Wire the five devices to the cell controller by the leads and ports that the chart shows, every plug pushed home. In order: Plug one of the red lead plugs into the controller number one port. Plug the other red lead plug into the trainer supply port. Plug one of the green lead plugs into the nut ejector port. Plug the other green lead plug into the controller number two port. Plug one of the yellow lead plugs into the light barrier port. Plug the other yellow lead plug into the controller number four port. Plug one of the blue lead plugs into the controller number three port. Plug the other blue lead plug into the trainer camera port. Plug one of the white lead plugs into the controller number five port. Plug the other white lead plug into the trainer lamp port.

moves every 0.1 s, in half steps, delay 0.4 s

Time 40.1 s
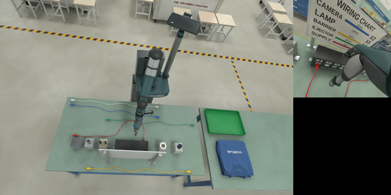C559 R529805352513599490462495407062t515494624i515599625m506543574e542691446

B509501567
B508501561
B507500552
R500500500 B505500540
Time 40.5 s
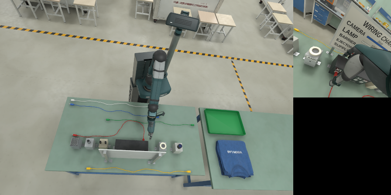C559 R554805348514599493481496402062t515494624i515599625m506543574e547691443

R498500500 B503500526
B501500512
R498500500 B495500502
B484500499
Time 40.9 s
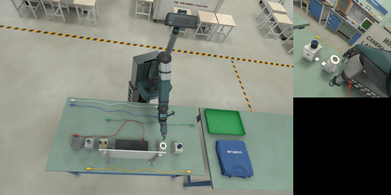C559 R578805349515599495499496400062t515494624i515599625m506543574e555691440

B471500499
R498496504498500500500 B459500500
B449500500
B442500500
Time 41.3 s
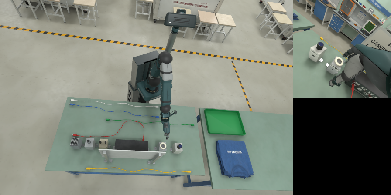C559 R580805350515599496501496400062t515494624i515599625m506543574e556691441

B439500500
B439500500
B442500500
B448500500
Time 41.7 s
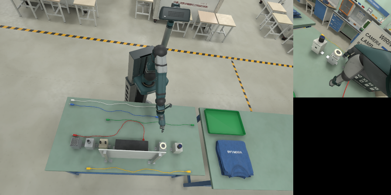C559 R569805370515599495501495400062t515494624i515599625m506543574e544691461

B457500500
B469500499
R502502498 B482500499
hold
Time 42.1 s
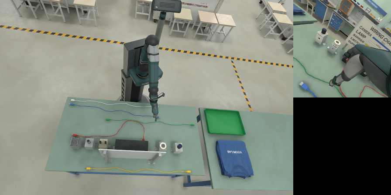C559 R558805391515599495501495400062t515494624i515599625m506543574e535691479

hold
hold
hold
hold
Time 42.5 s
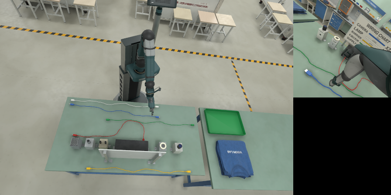C559 R552805401515599495501495400062t515494624i515599625m506543574e528691492

hold
R468506490498502504500
R435514483498506510500
R409520478495508514500
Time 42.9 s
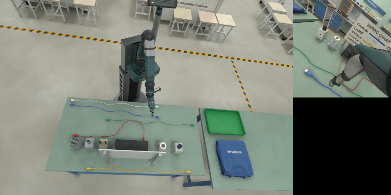C559 R552805401515599495501495400062t515494624i515599625m506543574e528691492

R391520471495508516500
R383522470497508518500
R379520470497508520500
R377520470497508520500
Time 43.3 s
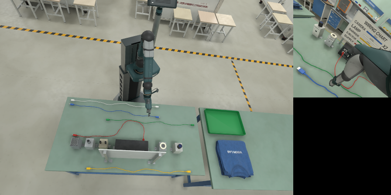C559 R543807398511599493499494400062t515494624i515599625m506543574e527692490

R375518468497506520500
R375518470499506520500
R375518470499504520500
R377518470501502520500
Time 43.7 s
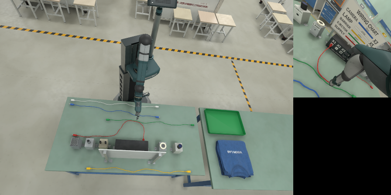C559 R519812391498600491494490401062t515494624i515599625m506543574e523694482

R377518470501502520500
R377518470501502520500
R377520470503500520500
R377520470505498520500
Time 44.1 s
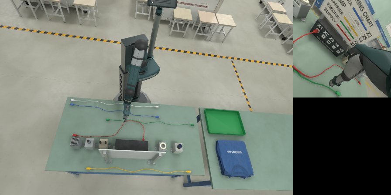C559 R493816384483598491492489401062t515494624i515599625m506543574e516698473

R379518470505498520500
R379518470503498520500
R381520472505496520500
R383526470507496520500
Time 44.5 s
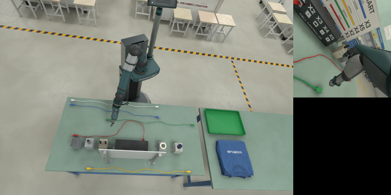C559 R463820376467594494493491401062t515494624i515599625m506543574e504706462

R385532471505494520500
R393538473505494518500
R405542476505496516500
R425538480505496512500
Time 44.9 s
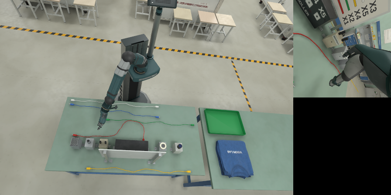C559 R437825369455589497496495400062t515494624i515599625m506543574e492717454

R447528485504496510500
R468516493
R486508497500498504500
R496502498
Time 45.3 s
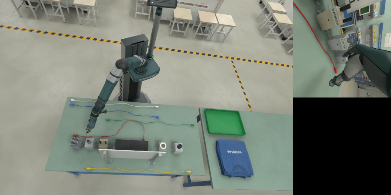C559 R418833364446584499500499400062t515494624i515599625m506543574e484728449

hold
R500500500
hold
R498502500
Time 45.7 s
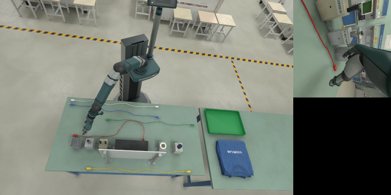C559 R412836363442582500501500400062t515494624i515599625m506543574e480735447

R490518496500502500500
R480534491
R476544489500502500500
R474544491
R474544495500502500500
R474540497498504500500
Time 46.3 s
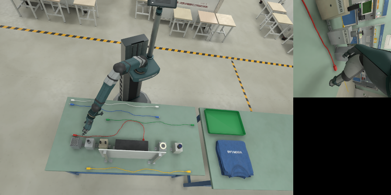C559 R411838362442582500501500400062t515494624i515599625m506543574e478739446

R478534499
R484524499
R492512500
R498502500500500500500
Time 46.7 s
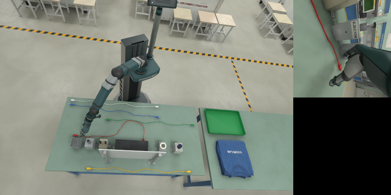C559 R406847360443582501499501400062t515494624i515599625m506543574e475747444

hold
hold
R500498504t500507500i500494500
R500498508t500513500i500488500
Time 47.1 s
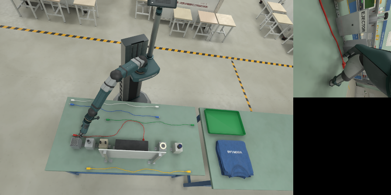C559 R402852360442582501498500400062t515494624i515599625m506543574e473753443

R502498510t500512500i500489500
R502496510t500512500i500489500
R500498510500502500500t500512500i500489500
R500500510t500512500i500489500
R500498510t500510500i500489500
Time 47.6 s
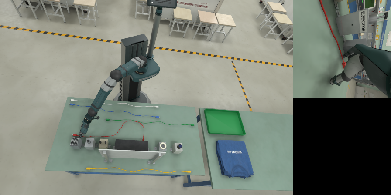C559 R402852361442582502497500400053t515501624i515593626m506543574e473753443

R500498510t500509500i500495500
R499498512t500501500i500494500
R500500510500502500500t500502500i500496500
R500500510t500502499i500496499
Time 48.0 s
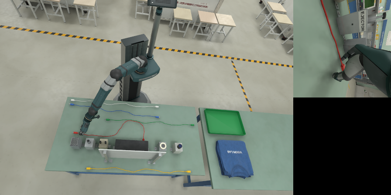C559 R402852363442582502497500400029t515517624i515577626m506543574e473750444

R502496510t501512497i501488497m500500498
R502468500t500503499i500495499m499500500
R504438492500500498500t501508499i501490498m500500498
R506430490500502494500t499496502i499506502m500500502
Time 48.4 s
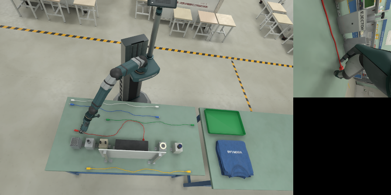C559 R402851365442582502496500400021t515521624i515571626m506543574e473749445

R506440494500504494500t500496501
R504460496500502496500m500500502
R502480498500502498500
hold
